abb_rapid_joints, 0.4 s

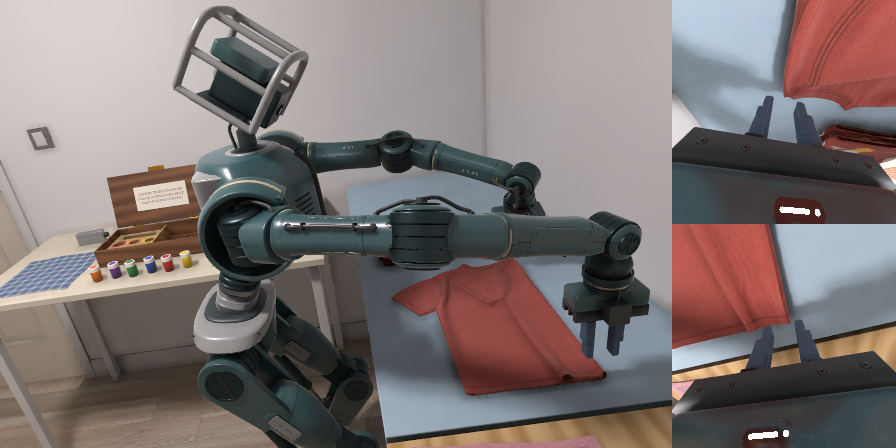R joints 97 32 -118 52 -70 75 -74, 608 -324 863, 1 0 -100, 100 -2 1, 30. L joints 92 -9 -122 30 -77 87 -53, 607 75 860, 2 34 -94, -100 2 -1, 30. Torso joints 339. Base. Camera 241 -934 1408, -6 92 -39, 99 0 -15
T_ROB_R: MoveAbsJ [97.4,32.5,-118.2,51.6,-69.7,75.1,-74.2], vmax, fine, tool0;
T_ROB_R: g_MoveTo 30.2;
T_ROB_L: MoveAbsJ [92.4,-9.4,-121.9,30.3,-76.8,87.4,-53.2], vmax, fine, tool0;
T_ROB_L: g_MoveTo 29.8;
Set_torso [339.2];
Set_base [0.0,0.0,0.0];

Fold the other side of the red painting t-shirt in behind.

T_ROB_R: MoveAbsJ [101.4,36.7,-120.7,61.1,-70.0,73.8,-70.0], vmax, fine, tool0;
T_ROB_L: MoveAbsJ [98.0,-2.4,-120.0,48.6,-75.6,85.5,-43.5], vmax, fine, tool0;
Set_base [-0.3,0.0,0.0];
